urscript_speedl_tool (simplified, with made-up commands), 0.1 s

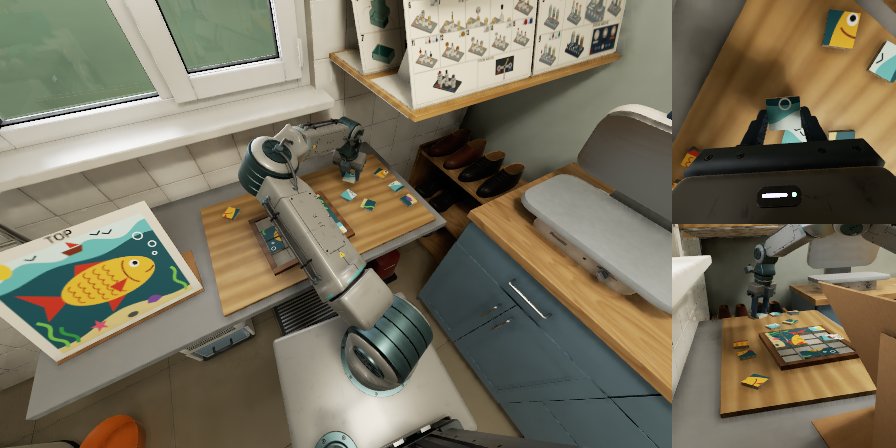R 56 627 723, 9 97 23, 92 0 -39, 47. Camera 1537, 0 79 61, 100 0 0

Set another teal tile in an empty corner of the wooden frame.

speedl(in_tool([-0.247, -0.074, -0.076, 0.18, -0.02, -0.68]), a=5)
rq_move(169)
